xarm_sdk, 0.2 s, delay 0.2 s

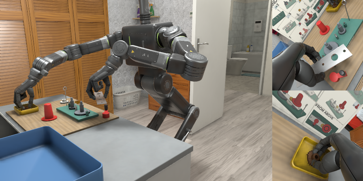R 695 -191 36, 0 0 -100, 100 -9 0, 14, tips 15 33 124, 24 62 125, 6 62 126, -10 43 56, -22 42 51. L 486 165 111, 0 0 -100, -88 47 0, 32, tips 15 -24 124, 24 -71 125, 7 -71 125, -10 -43 56, -22 -42 51. Base. Camera 996 966 361, -65 -72 -24, -74 68 -3
right.set_servo_cartesian([694.8, -191.1, 35.6, 179.8, 0.1, 85.1])
right.set_gripper_position(126)
right.move_thumb(14.7, 32.9, 124.2)
right.move_index(23.8, 62.1, 125.4)
right.move_middle(6.3, 62.0, 125.5)
right.move_ring(-10.0, 42.6, 55.6)
right.move_little(-21.9, 41.7, 50.7)
left.set_servo_cartesian([486.3, 164.9, 110.8, -179.9, 0.1, -118.0])
left.set_gripper_position(285)
left.move_thumb(15.1, -24.0, 123.9)
left.move_index(23.6, -71.0, 125.3)
left.move_middle(6.6, -71.2, 125.1)
left.move_ring(-9.9, -42.6, 55.5)
left.move_little(-21.9, -41.7, 50.7)
base.move(0.0, 0.0, 0.0)

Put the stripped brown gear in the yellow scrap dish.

right.set_servo_cartesian([694.3, -190.8, 35.4, 179.9, 0.1, 85.1])
right.set_gripper_position(186)
right.move_thumb(14.8, 29.1, 124.3)
right.move_index(23.9, 66.1, 125.4)
right.move_middle(6.2, 66.2, 125.5)
right.move_ring(-10.5, 42.1, 55.8)
right.move_little(-21.5, 41.7, 50.6)
left.set_servo_cartesian([486.6, 164.9, 110.9, -179.8, 0.1, -118.0])
left.set_gripper_position(156)
left.move_thumb(17.4, -52.0, 114.9)
left.move_index(22.5, -56.5, 122.0)
left.move_middle(5.9, -57.6, 120.6)
left.move_ring(-10.0, -42.8, 55.3)
left.move_little(-21.4, -41.3, 51.1)
base.move(0.0, 0.1, 0.0)
